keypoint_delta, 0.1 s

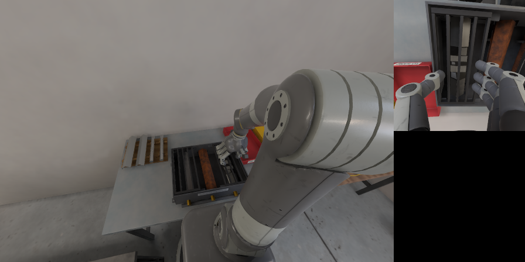R 187 628 408, -4 100 0, -98 -4 -17, 67, tips 0 -46 176, 30 44 178, 0 44 178, -30 44 178. Base. Camera 789, 0 72 70, 100 0 0

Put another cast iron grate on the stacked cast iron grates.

R500513501496500499504500501t500500500i500500500m500500500r500500500
